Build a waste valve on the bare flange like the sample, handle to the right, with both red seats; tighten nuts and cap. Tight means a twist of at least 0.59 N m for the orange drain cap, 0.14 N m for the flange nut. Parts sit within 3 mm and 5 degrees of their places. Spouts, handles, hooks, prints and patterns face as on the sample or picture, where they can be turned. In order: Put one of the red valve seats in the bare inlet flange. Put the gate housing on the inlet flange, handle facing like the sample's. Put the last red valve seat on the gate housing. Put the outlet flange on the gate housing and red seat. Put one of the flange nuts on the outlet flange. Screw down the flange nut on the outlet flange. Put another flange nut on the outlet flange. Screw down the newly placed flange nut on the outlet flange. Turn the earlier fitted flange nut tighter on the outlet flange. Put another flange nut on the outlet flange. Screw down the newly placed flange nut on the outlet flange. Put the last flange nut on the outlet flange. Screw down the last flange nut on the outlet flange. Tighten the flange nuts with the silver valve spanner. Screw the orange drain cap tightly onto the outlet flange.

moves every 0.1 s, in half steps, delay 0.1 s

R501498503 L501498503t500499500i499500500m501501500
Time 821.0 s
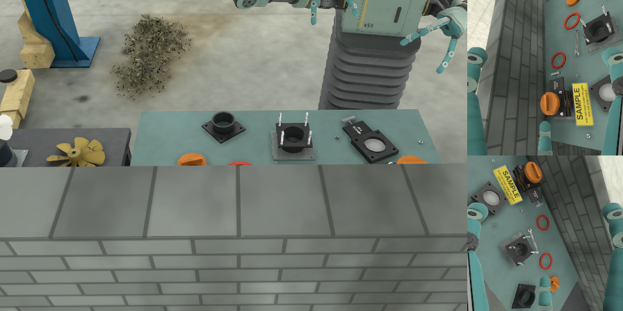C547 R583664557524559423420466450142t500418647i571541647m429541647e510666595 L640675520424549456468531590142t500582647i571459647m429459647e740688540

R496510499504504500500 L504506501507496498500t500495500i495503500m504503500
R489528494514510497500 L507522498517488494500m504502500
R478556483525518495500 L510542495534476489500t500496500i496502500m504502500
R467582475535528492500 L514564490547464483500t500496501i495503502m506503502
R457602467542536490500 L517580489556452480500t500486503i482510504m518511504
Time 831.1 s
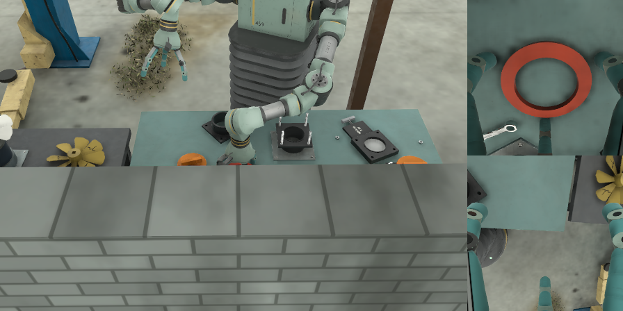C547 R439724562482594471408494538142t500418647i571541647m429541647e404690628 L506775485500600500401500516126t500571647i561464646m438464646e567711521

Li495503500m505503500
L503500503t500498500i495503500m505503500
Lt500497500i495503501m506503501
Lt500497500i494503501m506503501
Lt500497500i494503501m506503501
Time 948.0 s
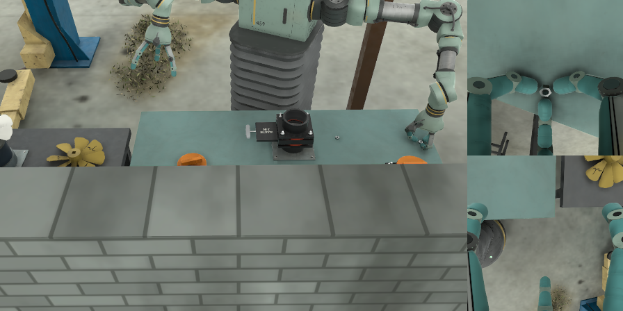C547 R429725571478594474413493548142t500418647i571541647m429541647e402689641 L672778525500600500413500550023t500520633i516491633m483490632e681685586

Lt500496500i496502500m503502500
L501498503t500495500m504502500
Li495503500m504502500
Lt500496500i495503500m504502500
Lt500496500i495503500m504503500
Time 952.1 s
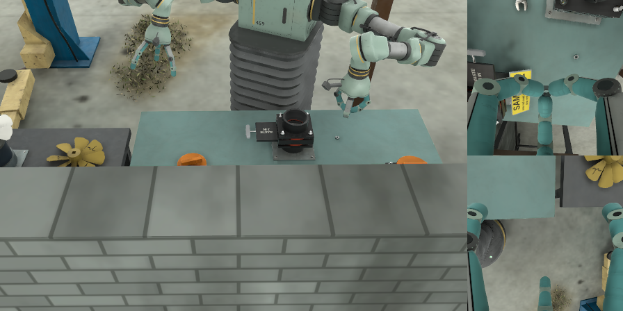C547 R429725571478594474412493548142t500418647i571541647m429541647e401689641 L592725506499600500439500579009t500513632i510495632m489494632e652686538

B503466510
B503456513
B504448515
B505442517
B505438518
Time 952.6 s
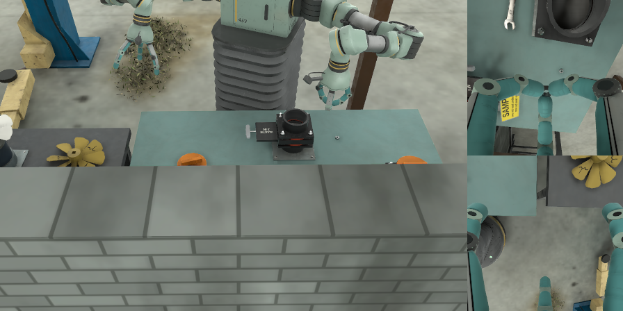C547 R411725574480594473410493544142t500418647i571541647m429541647e383689642 L577724515500600500436500577009t500513632i510495632m489494632e637686547

B505437519
L504498501 B506438518
B506440517
B505445516
B504452515
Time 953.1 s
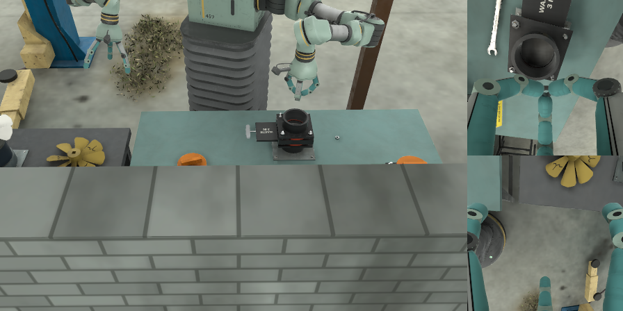C547 R384725574482594471408493538142t500418647i571541647m429541647e352689640 L553724528500600500431500572009t500513632i510495632m489494632e612686564

B503461512
B502472508
B501484505
hold
hold
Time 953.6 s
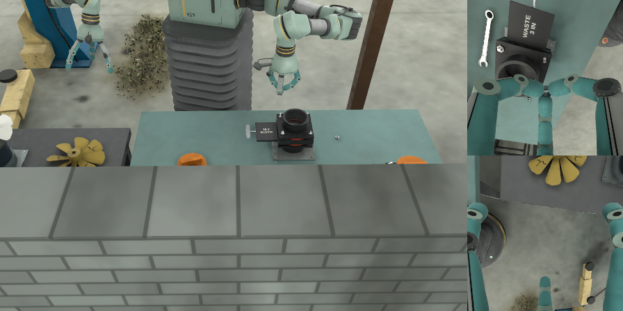C547 R370725574483594471406494534142t500418647i571541647m429541647e334689638 L541724533500600500428500570009t500513632i510495632m489494632e597686574

hold
Lt500497499i497502499m503502498
hold
hold
hold
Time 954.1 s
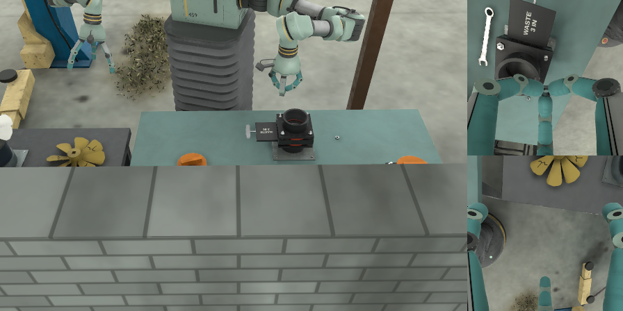C547 R372725574482594471406493535142t500418647i571541647m429541647e334689639 L543725533500600500428500570009t500513632i510495633m489494632e597686573

hold
hold
L503510503
L501526503
L499552502
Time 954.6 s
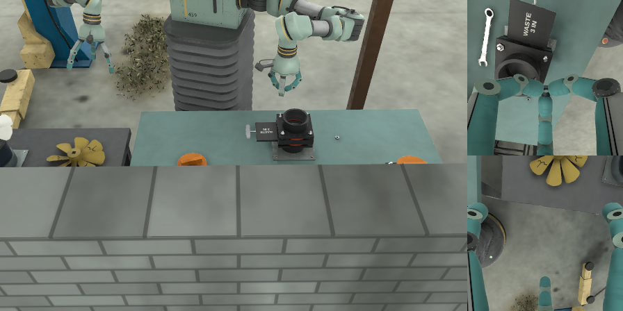C547 R372725574483594471406493535142t500418647i571541647m429541647e334689639 L543725533500600500428500570009t500513632i510495633m489494632e597686573

L499576502
L501590503
L503590503500502500500
L501576503
L501556503
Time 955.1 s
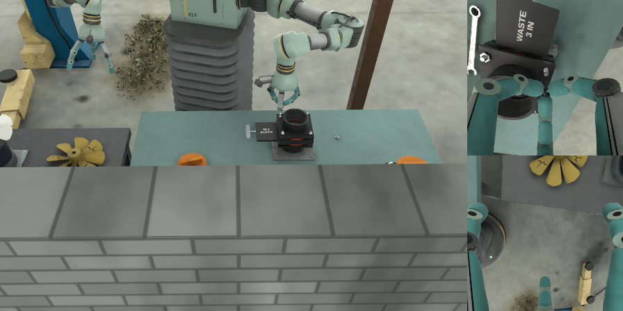C547 R371725574483594471406493535142t500418647i571541647m429541647e334689639 L543742533500600500429500570009t500513632i510495633m489494632e598693575

L499532504
hold
Li496503497
L501498503
hold
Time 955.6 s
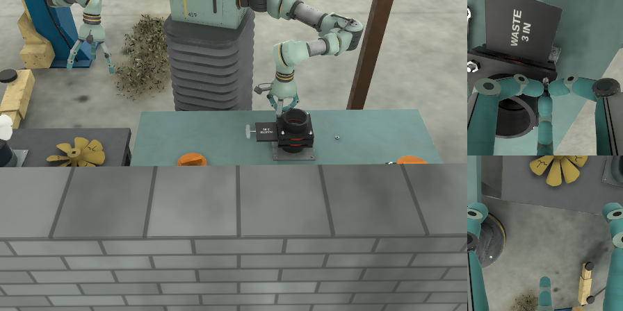C547 R371725574483594471406493535142t500418647i571541647m429541647e334689639 L543748533500600500429500570009t500513632i510495633m489494632e598696576

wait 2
L499498502
L499502502
L499508502
L499510502
L499512502
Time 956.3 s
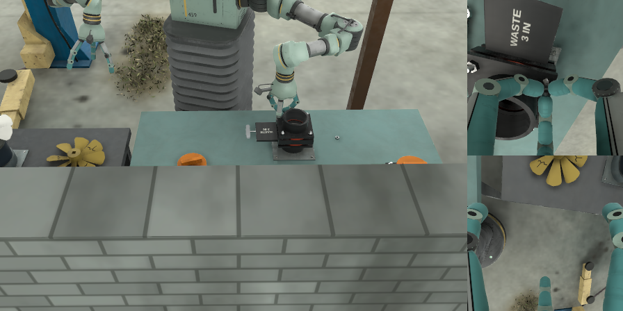C547 R371725574483594471406493535142t500418647i571541647m429541647e334689639 L543749533500600500429500570009t500513632i510495632m489494632e598696576

L497512501
L499510502
hold
hold
hold
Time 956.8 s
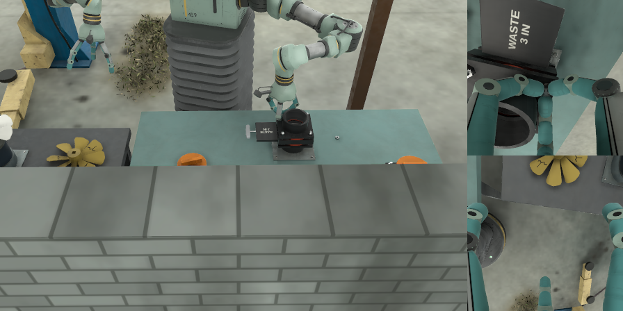C547 R371725574483594471406493535142t500418647i571541647m429541647e334689639 L542751533500600500429500570008t500513632i510495632m489494632e598697576

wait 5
Lt500498498i498501498m502501499
Lt500499500i499500500m501500500
Lt500501500i501500500m499499500
Lt500503500i502499500m498499500
Lt500504500i503498500m497498500
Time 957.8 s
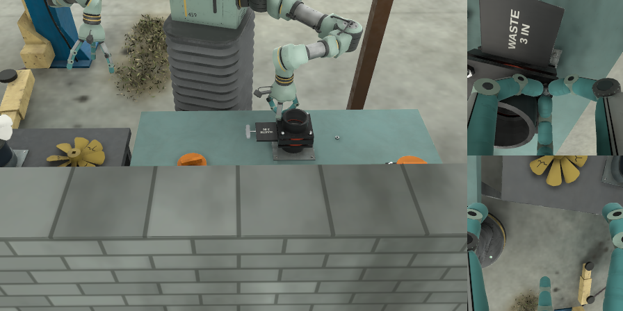C547 R371725574483594471406493535142t500418647i571541647m429541647e334689639 L542751533500600500429500570011t500514633i511494633m488493632e598697576

L501498503t500505500i506497500m495498500
Li505497500m497498500
Lm498499500
hold
hold
hold
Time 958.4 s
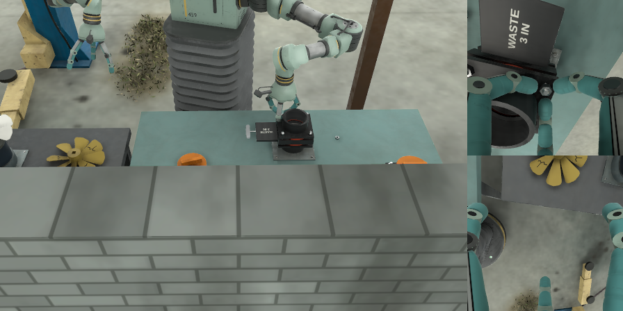C547 R371725574483594471406493535142t500418647i571541647m429541647e334689639 L543751533500600500429500570022t500519632i517491633m484491632e598697576

hold
L512502507501500498500
L519506513
L502506535
L475502550m499499501
L456500533i498499499
L454500504
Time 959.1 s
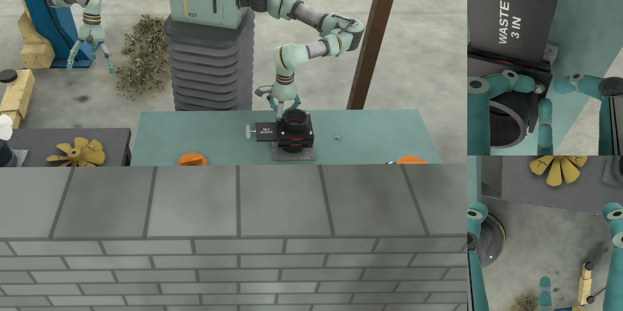C547 R371725574483594471406493535142t500418647i571541647m429541647e334689639 L543752536501600499429501570026t500519632i521486635m484491632e600697578

L485500465i494505497
L520498446i498502499
L544498467i500501500
L546496502
L516496542m502498499
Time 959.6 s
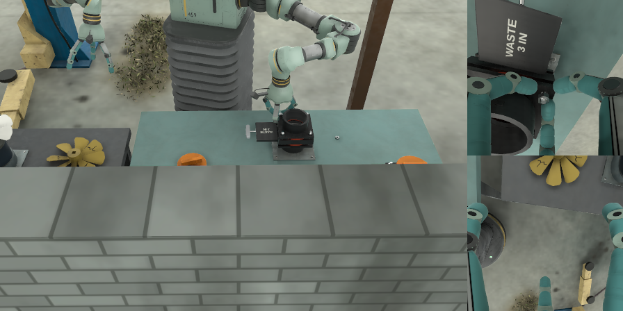C547 R371725574483594471406493535142t500418647i571541647m429541647e334689639 L541753532501600501429500570024t500520632i516490632m481492633e597698574

L480496561
L456498539
L452498503i496504498
L483500464i494506497
L520498446i498502499
